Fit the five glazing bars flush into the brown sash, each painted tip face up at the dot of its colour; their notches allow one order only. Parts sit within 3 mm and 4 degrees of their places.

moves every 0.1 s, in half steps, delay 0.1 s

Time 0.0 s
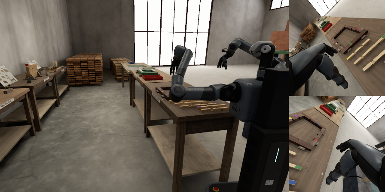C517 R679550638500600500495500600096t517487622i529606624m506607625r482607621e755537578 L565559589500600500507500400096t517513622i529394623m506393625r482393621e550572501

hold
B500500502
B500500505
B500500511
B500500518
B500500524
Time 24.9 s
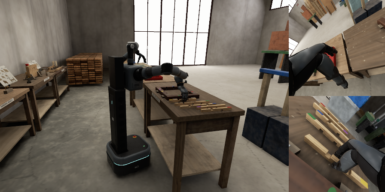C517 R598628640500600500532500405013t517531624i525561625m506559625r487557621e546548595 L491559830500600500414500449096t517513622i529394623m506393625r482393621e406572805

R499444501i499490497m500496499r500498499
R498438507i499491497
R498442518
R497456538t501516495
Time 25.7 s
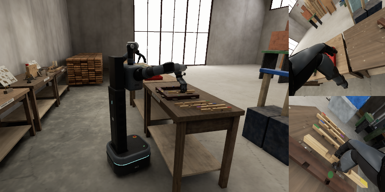C517 R596612659500600500532500405013t517530624i525561625m506560625r486558621e555547604 L491559830500600500414500449096t517513622i529394623m506393625r482393621e406572805

R491502616e563506594 L499500501
R489500614e550486604 L500500500
R488502616500502500500e537468613
R488504613e524462617
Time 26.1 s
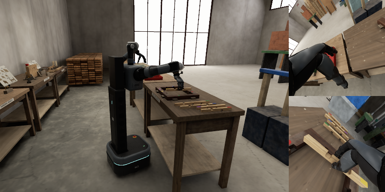C517 R594612685500600500531500405013t517530624i525561625m506560625r486558621e567545627 L491559830500600500414500449096t517513622i529394623m506393625r482393621e406572805

R489508609e512464612
R491510593e504474598
R493512572501502499500e497482579
R496510548e496490551
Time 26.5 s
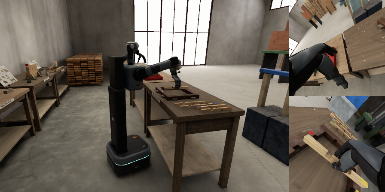C517 R593614706501600500530499404013t517530624i525561625m506560624r486558621e568539650 L491559831500600500414500449096t517513622i529394623m506393625r482393621e406572805

R498506527
R500502511
hold
hold
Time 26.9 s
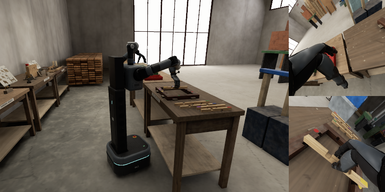C517 R592615710501600500529500404013t517530624i525561625m506560624r486558621e568539654 L491559831500600500414500449096t517513622i529394623m506393625r482393621e406572805

hold
R500506500500498500500
R500512500497498500500
R501514499497498500500
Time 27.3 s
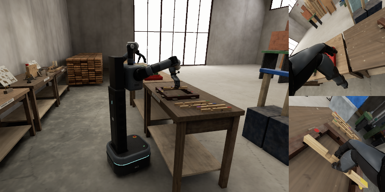C517 R592617710501600499530499405013t517530624i525561625m506560624r486558621e568540654 L491559830500600500414500449096t517513622i529394623m506393625r482393621e406572805

R501514499497498500500 L499500501
R501512499
R500510497
R502506496
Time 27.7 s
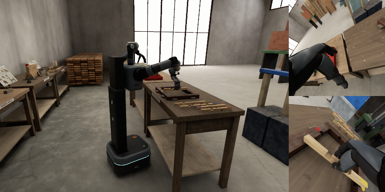C517 R593619709501600498531498405013t517530624i525561625m506560624r486558621e569541655 L491559831500600500414500449096t517513622i529394623m506393625r482393621e406573805

R504504493 L501500499
R506504497499498499500
R504504502500498497500
R503504503501502499500
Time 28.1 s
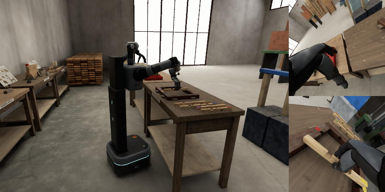C517 R594620709502600498532497405013t517530624i525561625m506560624r486558621e569541655 L491559831500600500414500449096t517513622i529394623m506393625r482393621e406572805

R501504504501504499500
R500508503t502516495m500497499r500498499
R499510499
R499508499499498499500
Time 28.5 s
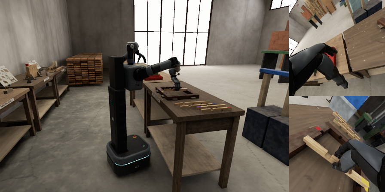C517 R594622709502600498530498405013t517531624i525561625m506560624r486558621e569542655 L491559831500600500414500449096t517513622i529394623m506393625r482393621e406572805

hold
hold
R500496500
R500494500
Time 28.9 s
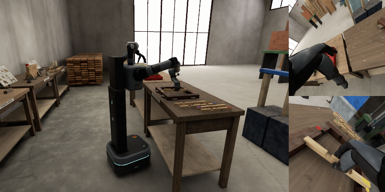C517 R593622709503600498531497405013t517531624i525561625m506560624r486558621e569542656 L491559831500600500414500449096t517513622i529394623m506393625r482393621e406572805

R499496501501502499500
R499498501501504499500
R500500500500502500500
R500502497500498500500
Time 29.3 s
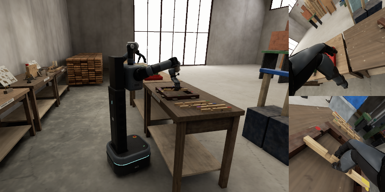C517 R593621710503600498530497405013t517531624i525561625m506560625r486558621e569542656 L491559831500600500414500449096t517513622i529394623m506393625r482393621e406572805

R500504497
R501504499
hold
hold
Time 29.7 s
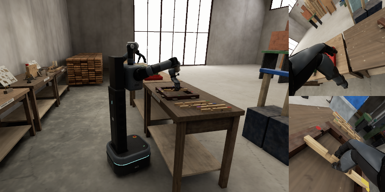C517 R593622710503600498530497405013t517531624i525561625m506560625r486558621e569542656 L491559831500600500414500449096t517513622i529394623m506393625r482393621e406572805

hold
R500506500
R500514500
R500518500
R500516500
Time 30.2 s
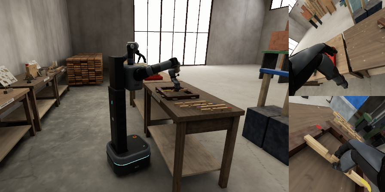C517 R593625710504600498530497405013t517531624i525561625m506560625r486558621e569544656 L491559831500600500414500449096t517513622i529394623m506393625r482393621e406572805

R500512500
R500508500
R500504500
hold
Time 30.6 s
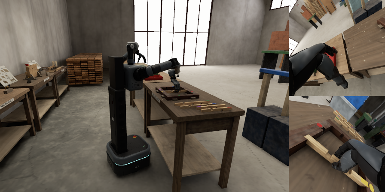C517 R593626709504600498530497405013t517531624i525561625m506560625r486558621e569544657 L491559831500600500414500449096t517513622i529394623m506393625r482393621e406572805

Rt502516495i499490497m500497499 L500500500
hold
Rt502512497i499492498r500499500
R500502500t501504499i500497499m500499500 L500500500
R500500500t500499500i500501500m500501500r500501500
Rt500499500
R500496500t500498500i500502500m500502500r500502500
R500482500t500498500i500502500m500503500r500503500
R501466499t500495500i501506500m500507500r499507500
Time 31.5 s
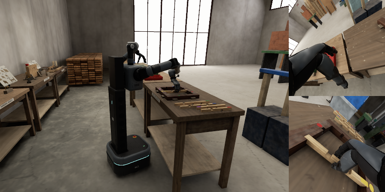C517 R593626710503600498530497405018t517528624i525563625m506562625r486560621e569544656 L491559831500600500414500449096t517513622i529394623m506393625r482393621e406573805

R502454490t500490500i501510500m500511500r499508500
R502448479t500489500i501512500m500512500r499513500
R507456461t500493500
R512468440r499508500
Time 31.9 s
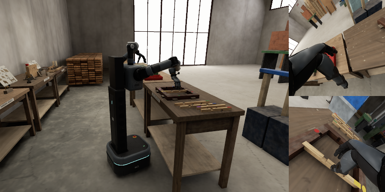C517 R594616706503600499531498405040t517518624i526575625m506574625r485572621e568539650 L491559831500600500414500449096t517513622i529394623m506393625r482393621e406573805

R517484416
R520496399500502503500e484488413
R522500389
R524500385
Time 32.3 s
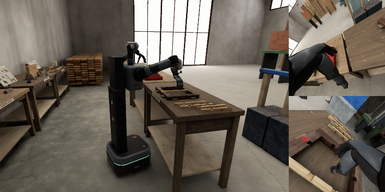C517 R598613687502600499530498405044t517517624i526577625m506577625r485577621e564536630 L491559831500600500414500449096t517513622i529394623m506393625r482393621e406573805

R522500383500500500500
R522498383
R524498385
R524500385499500501500
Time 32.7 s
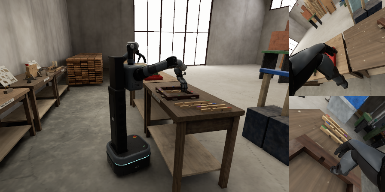C517 R602613661502600499530499405044t517517624i526577625m506577625r485577621e555539609 L491559831500600500414500449096t517513622i529394623m506393625r482393621e406573805

R524500385
R524500385
R522500383501502501500
R522502383
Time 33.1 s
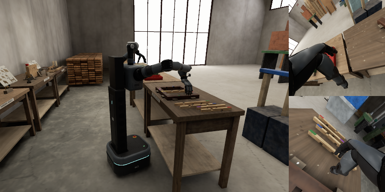C517 R607613635501600500530499405044t517517624i526577625m506577625r485577621e542544593 L491559831500600500414500449096t517513622i529394623m506393625r482393621e406573805

R522510386
R522518392
R520524407
R514526427e476516484
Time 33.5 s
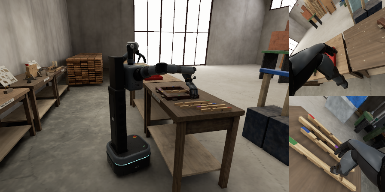C517 R612616610500600500529500404044t517517624i526577625m506577625r485577621e532547586 L491559831500600500414500449096t517513622i529394623m506393625r482393621e406573805

R509520451
R507512472
R502506487500500500500 L500500500
hold
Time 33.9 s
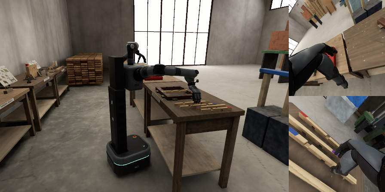C517 R614620601500600500529500404044t517517624i526577625m506577625r485577621e530549584 L491559831500600500414500449096t517513622i529394623m506393625r482393621e406573805

hold
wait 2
R501500501
hold
hold
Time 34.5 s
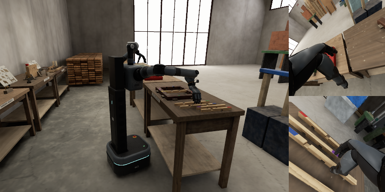C517 R614620601500600500530500404044t517517624i526577625m506577625r485577621e530549584 L491559831500600500414500449096t517513622i529394623m506393625r482393621e406573805

hold
R500508500t500508500i499492500m500494500r501494500
R501520499t500513500i499486500m500488500r501489500
R500534497t500514499i499485499m500487499r501488500
R500542497t500512499i499491499m500487499r501487500
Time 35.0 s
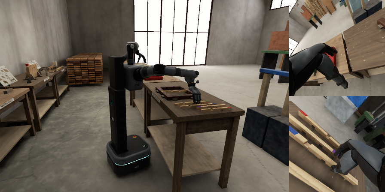C517 R614623601500600500530500404026t517526624i525567626m506568625r485569621e531549585 L491559831500600500414500449096t517513622i529394623m506393625r482393621e406573805

R501538499t500503500i499494500m500494500r501494500
R500526500t500499500i500498500m500496500r500495500
R499516499t501506498i500494498m500500499r500495500
Rt501509497
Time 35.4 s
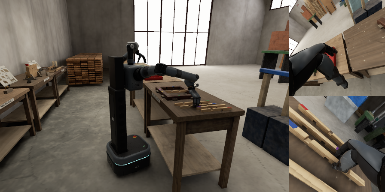C517 R614630600500600500530500404015t517529624i525561625m506560625r486560621e533548586 L491559831500600500414500449096t517513622i529394623m506393625r482393621e406573805

Rt501512497i499493498m500498499r500495500
Rt501512497m500496499r500497499
Rt501513497i499492498r500496498
Rt501514496r500496498
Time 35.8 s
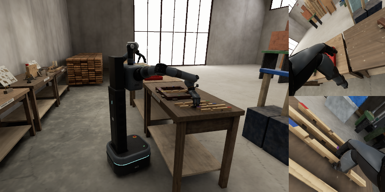C517 R614630600500600500530500404014t517530623i525561625m506560624r487557622e533548586 L491559831500600500414500449096t517513622i529394623m506393625r482393621e406573805

Rt501515496i499491497r500497499
Rt502516495m500497499
R500492500t502517495i499490497
R500480500t502518495m500496499
R500460500t502519494i499489496r500496498
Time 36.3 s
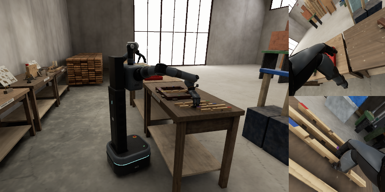C517 R614629600500600500530500404013t517530623i525561625m506560624r487557622e532548586 L491559831500600500414500449096t517513622i529394623m506393625r482393621e406573805

R499444501t502520494i499488496m500495498
R498438510500496500500t502519494
R498440521500492500500t501518494m500496498r500497499
R496454542500482500500t501517494i499489496r500498499
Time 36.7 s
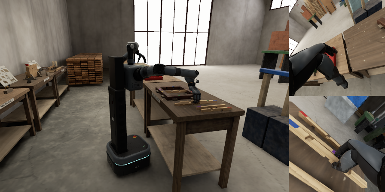C517 R614617602500600500531500405013t517531624i525561625m506559624r487557621e529549584 L491559830500600500414500449096t517513622i529394623m506393625r482393621e406573805

R494472563500472500500t501517495m500497499
R490488589500460500500t501516495
R487496609500452500500e514500506
R486500620500446500500e521498511
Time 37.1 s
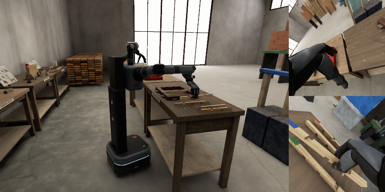C517 R612612618500600500554500416013t517531623i525561625m506560624r486558621e530548584 L491559830500600500414500449096t517513622i529394623m506393625r482393621e406572805

R486500625500444500500
R483502625501444501500
R485500627503444500500
R486500625503444500500
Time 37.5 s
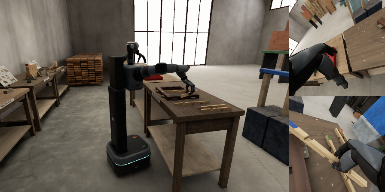C517 R609612646500600500584500446013t517531623i525560625m506560624r486558621e537545590 L491559831500600500414500449096t517513622i529394623m506393625r482393621e406573805

R486500625503444500500
R486500625503444500500
R486502625503444500500
R485504624503446500500e546476558
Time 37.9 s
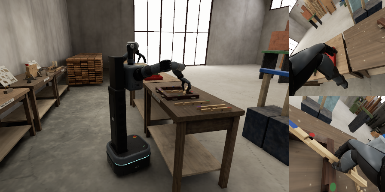C517 R606612674500600500599501486013t517531623i525560625m506560624r486558621e548540599 L491559830500600500414500449096t517513622i529394623m506393625r482393621e406573805

R486508617503448500500e542474562
R490510603503456500500e538484558
R492512582503466500500
R495510554503476500500
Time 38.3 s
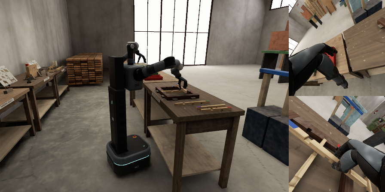C517 R603614698499600500598501522013t517531623i525560625m506560624r486558621e556537612 L491559831500600500414500449096t517513622i529394623m506393625r482393621e406573805

R498506530503484500500
R500502514
hold
hold
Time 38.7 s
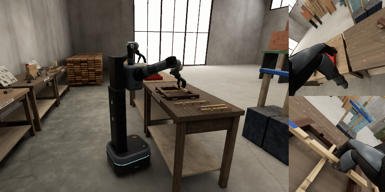C517 R603615704499600501595500532013t517531623i525560625m506560624r486558621e558537614 L491559830500600500414500449096t517513622i529394623m506393625r482393621e406573805

hold
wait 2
R500498497
hold
hold
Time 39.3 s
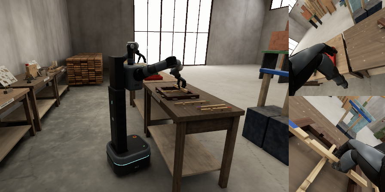C517 R603615704499600501595500531013t517531623i525560625m506560624r486558621e557537614 L491559831500600500414500449096t517513622i529394623m506393625r482393621e406573805

hold
R500506500
R501512499
R500516497
R500514497501502501500
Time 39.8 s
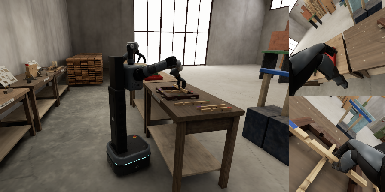C517 R603617703499600501595500531013t517531623i525560625m506560624r486558621e558537614 L491559831500600500414500449096t517513622i529394623m506393625r482393621e406573805

R501512499
R504510502
R504508504t502516495m500496498r500498500
R504504504
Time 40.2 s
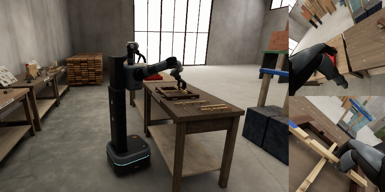C517 R604620703499600502595501530013t517531623i525560625m506560624r486558621e559538615 L491559830500600500414500449096t517513622i529394623m506393625r482393621e406573805

R501502504501498499500
R497504506
R493504501501502501500
R493502498t502517495r500497499
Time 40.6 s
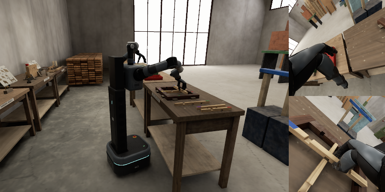C517 R603621705499600503595500531013t517530623i525560625m506559624r486558622e559538616 L491559830500600500414500449096t517513622i529394623m506393625r482393621e406573805

R497506497
R500510497503500500500
hold
R500502497500500500500
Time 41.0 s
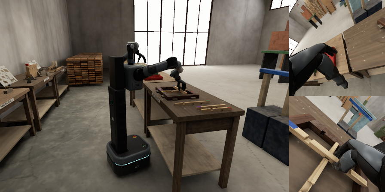C517 R603622704499600504595500530013t517531623i525561625m506560624r486558622e559539615 L491559831500600500414500449096t517513622i529394623m506393625r482393621e406573805

hold
hold
R500506500
R500512500
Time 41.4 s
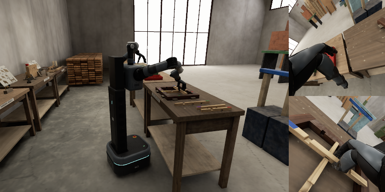C517 R603622704499600503595500530013t517531623i525561625m506560624r486558622e560539616 L491559831500600500414500449096t517513622i529394623m506393625r482393621e406573805

R499516499
R499516499
R500512500
R500508500t502518494
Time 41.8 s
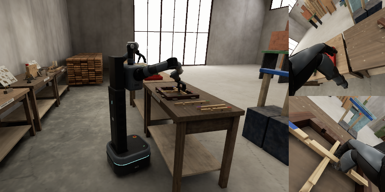C517 R603626704499600503595500530013t517531623i525561625m506559624r486558622e560540617 L491559831500600500414500449096t517513622i529394623m506393625r482393621e406573805

R499504499
hold
Rr500496499
Ri499488496
